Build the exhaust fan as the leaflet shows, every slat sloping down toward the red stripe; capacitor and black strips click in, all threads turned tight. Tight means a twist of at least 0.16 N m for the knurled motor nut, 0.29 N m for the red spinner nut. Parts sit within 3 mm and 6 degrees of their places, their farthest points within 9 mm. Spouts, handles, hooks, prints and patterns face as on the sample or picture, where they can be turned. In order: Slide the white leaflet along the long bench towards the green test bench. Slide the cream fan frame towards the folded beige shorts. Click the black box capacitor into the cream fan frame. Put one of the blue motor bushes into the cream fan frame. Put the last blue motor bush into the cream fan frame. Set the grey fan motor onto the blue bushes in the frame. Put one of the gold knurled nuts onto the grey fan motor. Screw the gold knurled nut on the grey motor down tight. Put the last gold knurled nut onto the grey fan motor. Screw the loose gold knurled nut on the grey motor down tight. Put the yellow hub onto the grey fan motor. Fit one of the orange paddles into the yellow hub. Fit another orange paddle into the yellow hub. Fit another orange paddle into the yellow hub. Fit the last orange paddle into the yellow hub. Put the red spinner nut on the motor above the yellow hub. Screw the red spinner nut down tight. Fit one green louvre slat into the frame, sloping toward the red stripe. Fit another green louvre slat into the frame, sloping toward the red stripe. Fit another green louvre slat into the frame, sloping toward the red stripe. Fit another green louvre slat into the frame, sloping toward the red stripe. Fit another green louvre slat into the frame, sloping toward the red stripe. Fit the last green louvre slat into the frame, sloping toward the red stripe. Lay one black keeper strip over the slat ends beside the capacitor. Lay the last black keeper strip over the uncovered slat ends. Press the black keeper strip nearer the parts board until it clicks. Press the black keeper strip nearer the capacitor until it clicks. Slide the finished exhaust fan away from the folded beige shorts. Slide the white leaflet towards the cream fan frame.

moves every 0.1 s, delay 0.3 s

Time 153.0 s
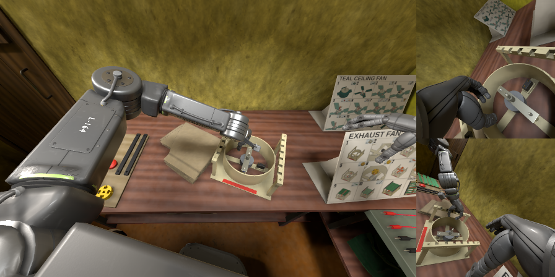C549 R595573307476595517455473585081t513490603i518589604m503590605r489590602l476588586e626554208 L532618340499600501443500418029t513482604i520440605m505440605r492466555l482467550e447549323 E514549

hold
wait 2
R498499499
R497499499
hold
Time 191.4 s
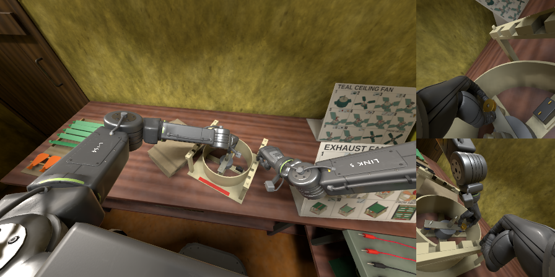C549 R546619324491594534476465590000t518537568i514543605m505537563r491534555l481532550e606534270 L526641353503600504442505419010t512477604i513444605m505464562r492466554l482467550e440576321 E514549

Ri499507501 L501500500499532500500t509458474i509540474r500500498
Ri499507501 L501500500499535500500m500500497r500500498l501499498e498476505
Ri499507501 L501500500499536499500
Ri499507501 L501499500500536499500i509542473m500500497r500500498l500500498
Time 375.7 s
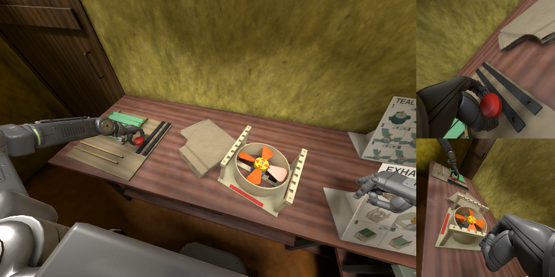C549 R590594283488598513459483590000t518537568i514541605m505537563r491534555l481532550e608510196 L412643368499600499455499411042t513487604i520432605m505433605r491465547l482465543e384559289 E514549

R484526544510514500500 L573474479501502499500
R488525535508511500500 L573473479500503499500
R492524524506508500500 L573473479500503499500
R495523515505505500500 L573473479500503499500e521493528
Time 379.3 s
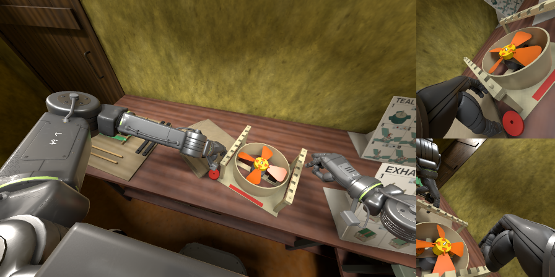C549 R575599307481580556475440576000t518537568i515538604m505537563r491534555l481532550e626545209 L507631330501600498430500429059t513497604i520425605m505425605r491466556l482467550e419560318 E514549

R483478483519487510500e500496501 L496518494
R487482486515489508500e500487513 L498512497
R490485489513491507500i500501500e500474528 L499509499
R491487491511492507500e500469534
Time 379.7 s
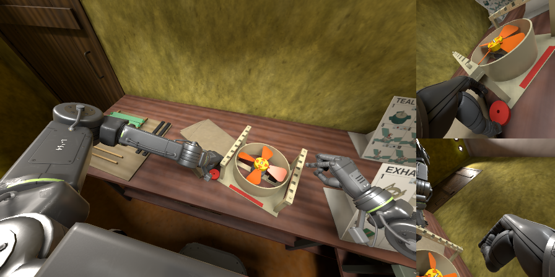C549 R569590302464561571472421554000t518537568i515538604m505537563r491534555l481532550e625546204 L505641326502600497426500433059t513497604i520425605m505425605r491466556l482467550e417567316 E514549

R490489493510493507500e499474538
R492492495e499484526
Re499493516
R497498498
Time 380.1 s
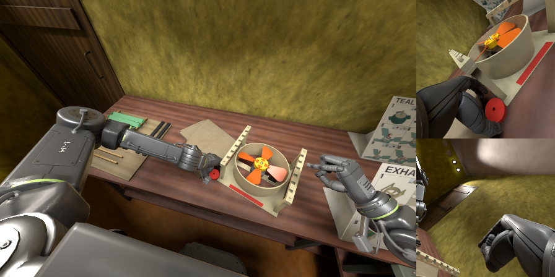C549 R565585298453547574474412540000t518537568i515537604m505537563r491534555l481532550e625539210 L505644326503600498425500434059t513497604i520425605m505425605r491466556l482467550e417569315 E514549

hold
hold
hold
hold
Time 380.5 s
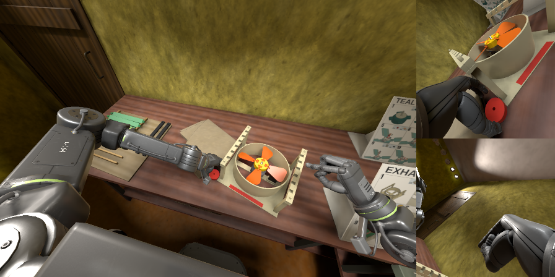C549 R564584297449543575476410535000t518537568i515537604m505537563r491534555l481532550e624534216 L505645326503600498425500434059t513497604i520425605m505425605r491466556l482467550e417570315 E514549

hold
R498499499
hold
L499500500
hold
R499499499
hold
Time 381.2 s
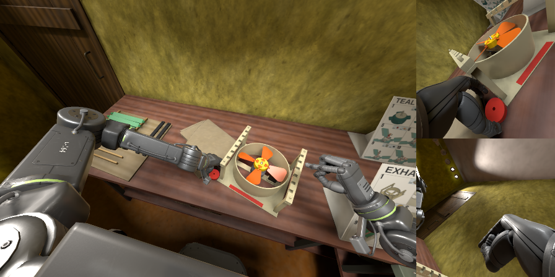C549 R563584297449543575476410535000t518537568i515537604m505537563r491534555l481532550e624535216 L505645326503600498425500434059t513497604i520425605m505425605r491466556l482467550e417570315 E514549

hold
Rt500501502i499503501
Rt499499513i499516504m499501509
Rt497485531i499531504m499510527
Rt495461534i502541501m499535539l501500500
Rt496458521i504534498m501546530
Rt498468504i504524496m501536514
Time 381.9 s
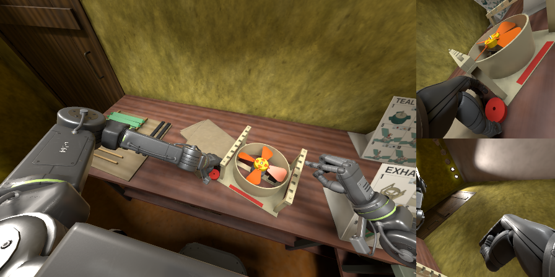C549 R563584297449543575476410535000t517537576i514546606m505537569r491534555l481532550e624535216 L505645326503600498425500434059t513497604i520425605m505425605r491466556l482467550e417570315 E514549

Rt499485498i504513497m501523502
hold
hold
hold
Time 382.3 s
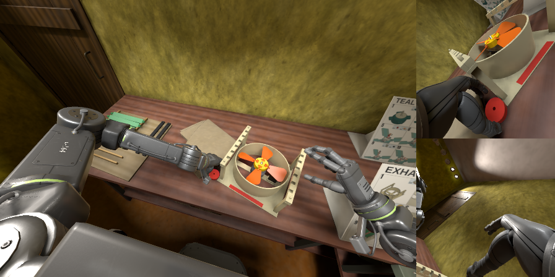C549 R563584297449543575476410535071t513496605i517581607m505579605r491534555l482532550e624535216 L505645326503600498425500434059t513497604i520425605m505425605r491466556l482467550e417570315 E514549

R499499500i500501500
R499497504501501500500e500502504
R499494510502502499500e500501507
R499489519503504499500e500500513
R497485527504506498500e500501518
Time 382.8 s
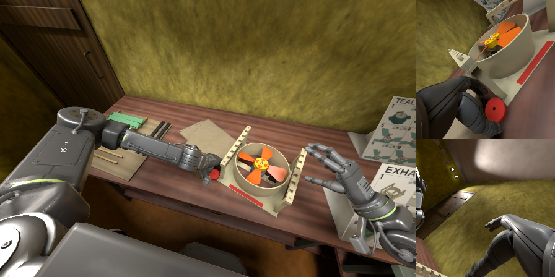C549 R563584298449543575476410535081t512490603i520588605m505590605r491534555l482532550e624535216 L505645326503600498425500434059t513497604i520425605m505425605r491466556l482467550e417570315 E514549

R495481534505509499500e501502523
R493478538505510499500e500505526
R490476540505511501500e500507529
R488476539504510502500e500509529
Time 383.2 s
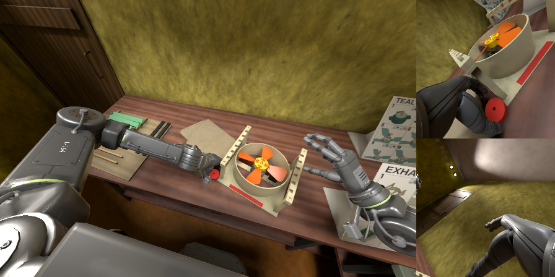C549 R563580304453541578476409533081t512490603i520588605m505590605r491534555l482532550e624534220 L505644326503600498425500434059t513497604i520425605m505425605r491466556l482467550e417570315 E514549

R487476536503510503500e499511529
R487478532502509504500e499512526
R488481526501508504500e499512522
R489485519500506504500e498511519
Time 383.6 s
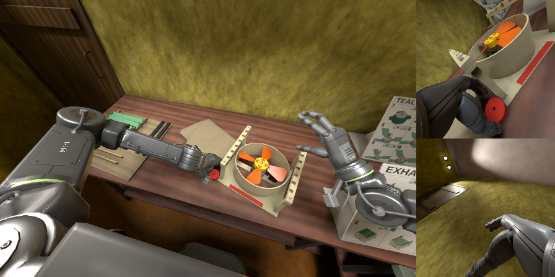C549 R560573318462537585481407531081t512490603i520588605m505590605r491534555l482532550e624536228 L505644326503600498425500434059t513497604i520425605m505425605r491466556l482467550e417570315 E514549

R492489512e499508512
hold
R498497502500501501500
hold
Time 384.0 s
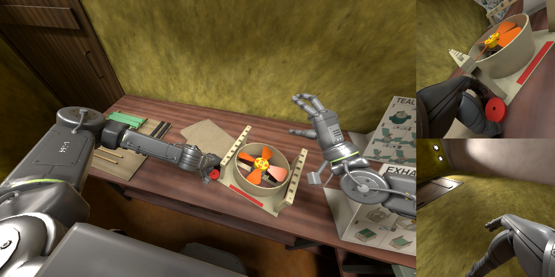C549 R557567326467535588487406532081t512490603i520588605m505590605r491534555l482532550e624540236 L505644326503600498425500434059t513497604i520425605m505425605r491466556l482467550e417570315 E514549

R499499499500501500500
hold
hold
R500500499
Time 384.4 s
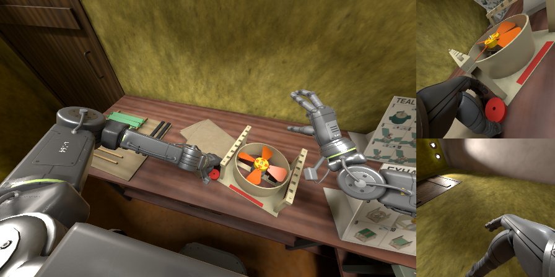C549 R556566328468534588489406532081t512490603i520588605m505590605r491534555l482532550e624541237 L505644326503600498425500434059t513497604i520425605m505425605r491466556l482467550e417570315 E514549

R501499499
R505498499500501500500
R510497499501503499500e501498494
R516496498501505499500e501496491
R522494498501507498500e502495486
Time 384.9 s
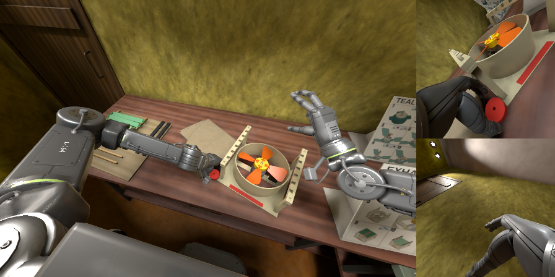C549 R556566328469534588489406532081t512490603i520588605m505590605r491534555l482532550e624541237 L505644326503600498425500434059t513497604i520425605m505425605r491466556l482467550e417570315 E514549

R527493497501508499500e503495481
R533492496501510499500e503497477
R537491494501511500500e502498474
R541490492502512501500e502501471
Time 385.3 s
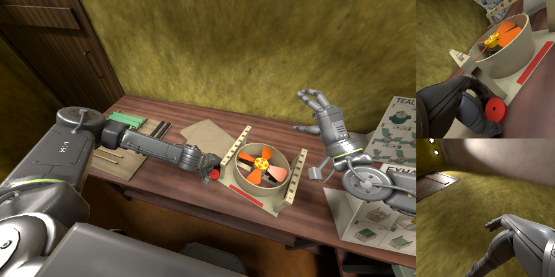C549 R561565328473534590489406532081t512490603i520588605m505590605r491534555l482532550e625540234 L505645326503600498425500434059t513497604i520425605m505425605r491466556l482467550e417570315 E514549

R543490490502513502500e502504468
R544491489502514504500e502508468
R542492488502514506500e502514468
R539494487503513508500e501518472
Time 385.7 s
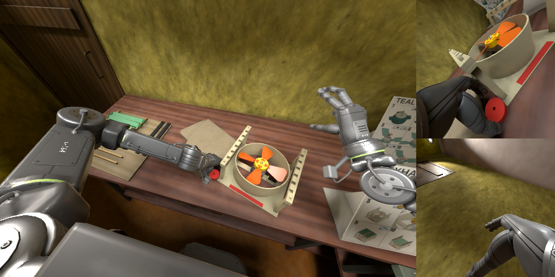C549 R573563326483533593492406532081t512490603i520588605m505590605r491534555l482532550e626540225 L505645326503600498425500434059t513497604i520425605m505425605r491466556l482467550e417570315 E514549

R535496488503512510500e501523474
R528499489503510511500e500528478
R520502491504508513500e500533485
R511505495504505514500e500538491
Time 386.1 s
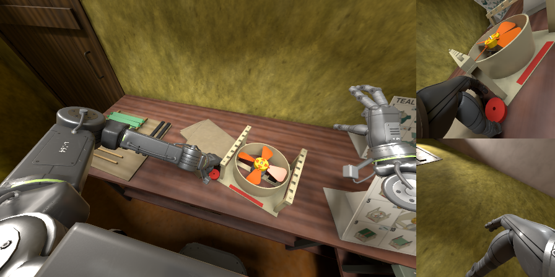C549 R588560323496530595503405530081t512490603i520588605m505590605r491534555l482532550e626544214 L505645326503600498425500434059t513497604i520425605m505425605r491466556l482467550e417570315 E514549

R501508499504502514500
R492509503503500514500e499539507
R482509507503497513500e499531517
R471508510503494512500e500521526 L499499499
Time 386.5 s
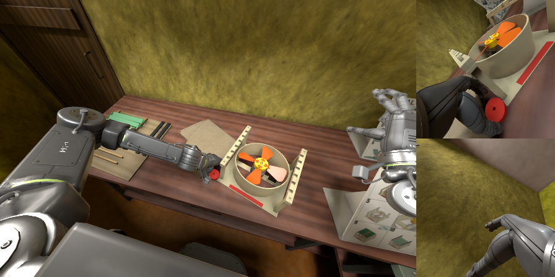C549 R596560321501527596516405526081t512490603i520588605m505590605r491534555l482532550e626553209 L505645326503600498425500434059t513497604i520425605m505425605r491466556l482467550e417570315 E514549

R461507514503491511500e500522532
R453504516502488508500e499517537
R448501516502487505500e499510541
R444499514501486502500e499501543
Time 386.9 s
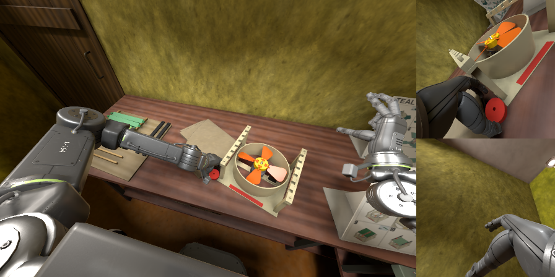C549 R592563323496522597533408522081t512490603i520588605m505590605r491534555l482532550e626565212 L505645326503600498425500434059t513497604i520425605m505425605r491466556l482467550e417570315 E514549

R442497512501485499500e497495545
R443497509500485496500e497487543
R445497507500485494500e496480542
R450498504499486491500e495474538
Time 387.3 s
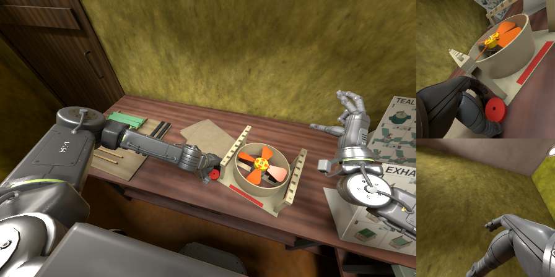C549 R576564328482519597537410524081t512490603i520588605m505590605r491534555l482532550e626570225 L505645326503600498425500434059t513497604i520425605m505425605r491466556l482467550e417570315 E514549

R456499502499488489500e494468535
R463501500499490487500e494465530
R470502499500491487500e493463526 Le499500500
R477503498500493486500e492463521
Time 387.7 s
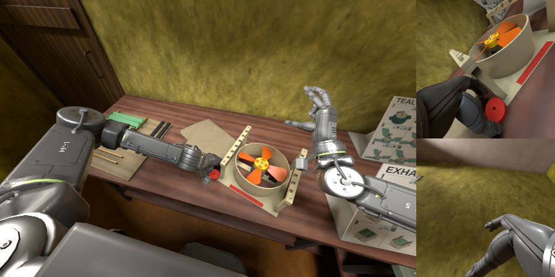C549 R560564331469519593529409529081t512490603i520588605m505590605r491534555l482532550e624565238 L505644326503600498425500434059t513497604i520425605m505425605r491466556l482467550e417569315 E514549

R483503498500495486500e493463516
R489503498500496486500e492464512
R494502498500497487500e492468508
R498501499500498488500e493470505
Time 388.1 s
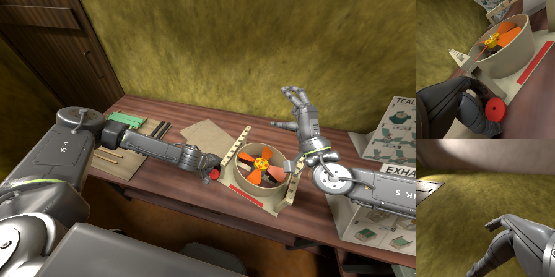C549 R547565331461525589511406532081t512490603i520588605m505590605r491534555l482532550e622553247 L505644326503600498425500434059t513497604i520425605m505425605r491466556l482467550e417570315 E514549

R500501499500500490500e495474503
R501501499500500492500e494478503
R502500499500501494500
R502500499500500495500e497488500
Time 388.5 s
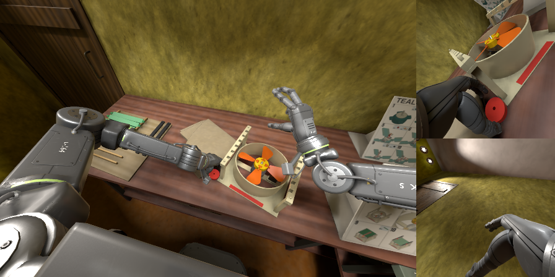C549 R545565331462530587498405532081t512490603i520588605m505590605r491534555l482532550e620542250 L505644326503600498425500434059t513497604i520425605m505425605r491466556l482467550e417569315 E514549

hold
hold
hold
hold
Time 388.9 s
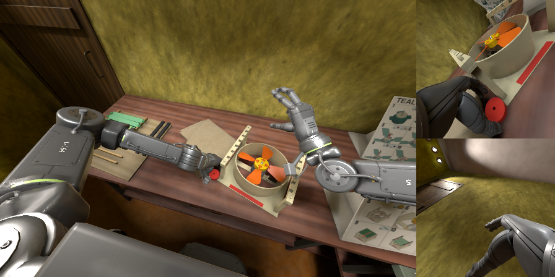C549 R545566331465534587489406532081t512490603i520588605m505590605r491534555l482532550e619537251 L505644326503600498425500434059t513497604i520425605m505425605r491466556l482467550e417569315 E514549

L500504499
R499499499 L500508499
L500512499
L500513499
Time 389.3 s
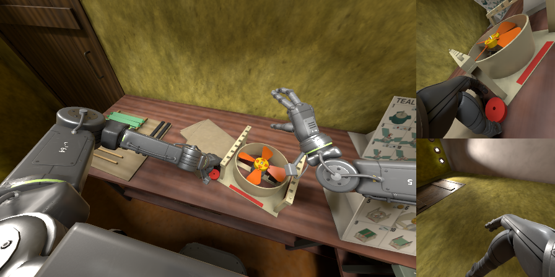C549 R546566331465534587487406532081t512490603i520588605m505590605r491534555l482532550e618536251 L505645326503600498425500434059t513497604i520425605m505425605r491466556l482467550e417570315 E514549

L500513500
L500511500t500496500i500504500m500503500
L500508499t500494500i500506500m500505500
Lt500494500i500506500m500505500
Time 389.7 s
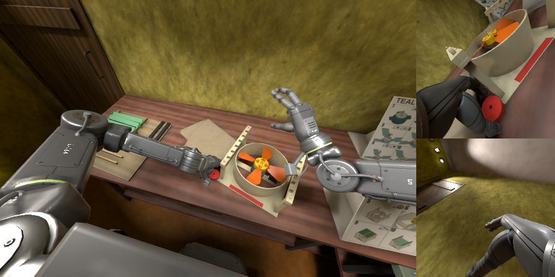C549 R545566331465534587487406532081t512490603i520588605m505590605r491534555l482532550e618536251 L505648326503600498425500434059t513497604i520425605m505425605r491466556l482467550e417572315 E514549

Lt500495500i500505500m500505500
Lt500495500i500505500m500505500
Lt500496500i500505500m500505500
Lt500501500i500500501m500505500
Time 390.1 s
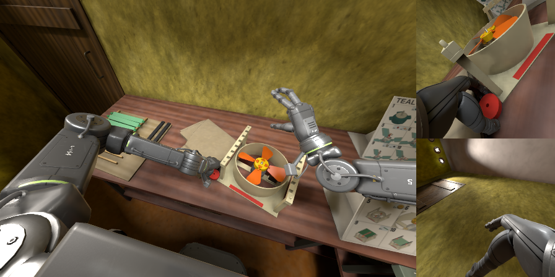C549 R545566331465534587487406532081t512490603i520588605m505590605r491534555l482532550e618536251 L505651326503600498425500434048t513491604i520431605m505430605r491466556l482467550e418574314 E514549

Lt500497500i500501500m500501500
Lt501489499i499504499m500503499r500500498l500500499
Lt501482498i499508499m500506499l500500498
Lt501481497i499509499m500508498r500500497
Rt500505501i500494501m500494500 L499496499t501481497i499511499m500509498l501500498
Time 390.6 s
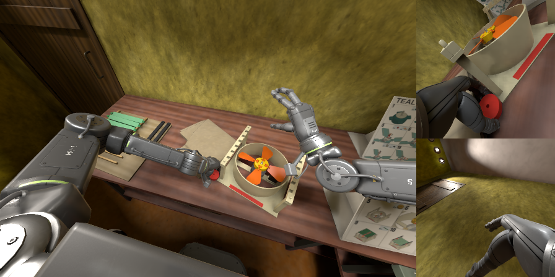C549 R545566331465534587487406532081t512490603i520588605m505590605r491534555l482532550e618536251 L505651326503600498425500434045t512491604i520433606m505434605r491466556l482467550e418574314 E514549

Rt500510501i500490501m500489500 L499491499m500510498r500500498l501500498e501490503
Rt500507502i500496501m500496500e503508498 L499489499r500500498e500490503
Rt501522502i500490500m500490500r500500498l500501498e509523492 L499491500r500500498l500500498
Rt500503500i500502499m500496500r501500500l500501500e513537487
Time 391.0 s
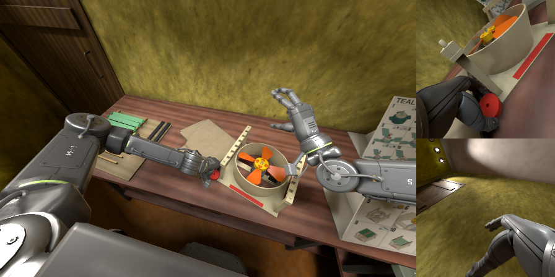C549 R545566331465534587487406532081t512491604i520586605m505588605r491534555l482532550e618536251 L505651326503600498425500434041t512488604i520434605m505434605r491466553l482467548e418574314 E514549

Rt500498499i500501499r500500501e512545485 Lr500500498l500500498
Rt500493498i500502499l501500501e510545485
Rt500513500i500493500m500491499r500500499l501500499e507542486 Lr500499498l500499498e501501500
Rt500498500i500500499m500501500r500501500l500499500e505538487
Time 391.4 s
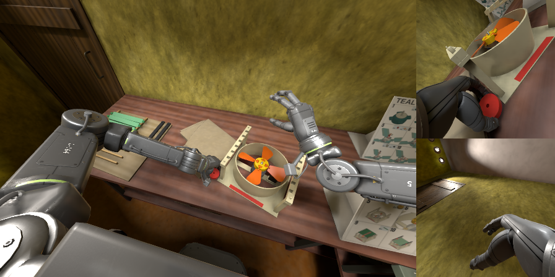C549 R545566331465534587487406532056t513508606i520576607m505577605r492534554l482533549e621541249 L505648326503600498425500434041t512488605i520434606m505435605r491466551l482467546e418571315 E514549

Rt500496499i500501499m500503500r500500501e503538488
Rt500493499m500505500r500500501l500500501e501538489 Lr500499499l500499499
Re499537490
Re497536491
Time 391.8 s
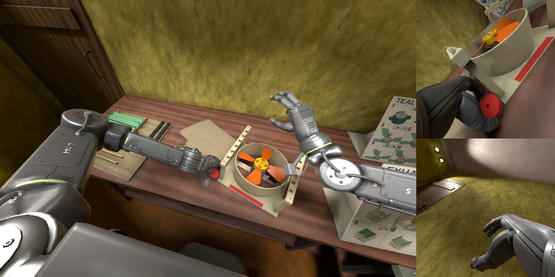C549 R545566331465535587487406532053t513508606i520575606m505573605r492534555l482533549e624555244 L505648326503600498425500434041t512488605i520434606m505435605r491465549l482466544e418571315 E514549

Re495535492
Re494536492
R499499499500500501500e493534493 L499498499499499500500
R495502501500498501500 L498492500498499499500
